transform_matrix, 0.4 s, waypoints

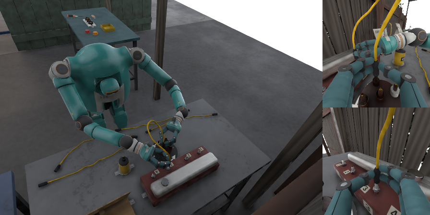R 713 83 128, 76 62 -18, 64 -76 7, 8, tips 0 -11 143, 12 13 145, -12 14 146. L 605 129 134, 49 -86 -17, -87 -49 -7, 8, tips 0 12 144, 12 -13 146, -12 -14 146. Base. Camera 1148 -280 1006, -61 42 -67, 51 86 6
right matrix: 0.093 0.642 0.761 0.713 0.163 -0.764 0.625 0.083 0.982 0.065 -0.176 0.128; gripper: 0.008; thumb: 0.000 -0.011 0.143; index: 0.012 0.013 0.145; middle: -0.012 0.014 0.146
left matrix: 0.020 -0.871 0.490 0.605 -0.180 -0.486 -0.855 0.129 0.983 -0.071 -0.167 0.134; gripper: 0.008; thumb: 0.000 0.012 0.144; index: 0.012 -0.013 0.146; middle: -0.012 -0.014 0.146
base: 0.000 0.000 0.000

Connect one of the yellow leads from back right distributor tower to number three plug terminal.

right matrix: 0.094 0.642 0.761 0.713 0.164 -0.764 0.625 0.083 0.982 0.066 -0.177 0.118; gripper: 0.000; thumb: 0.000 0.011 0.130; index: 0.012 -0.006 0.136; middle: -0.012 -0.005 0.136
left matrix: 0.022 -0.867 0.498 0.605 -0.180 -0.493 -0.851 0.128 0.983 -0.071 -0.167 0.124; gripper: 0.000; thumb: 0.000 -0.005 0.136; index: 0.012 0.001 0.140; middle: -0.012 0.001 0.140
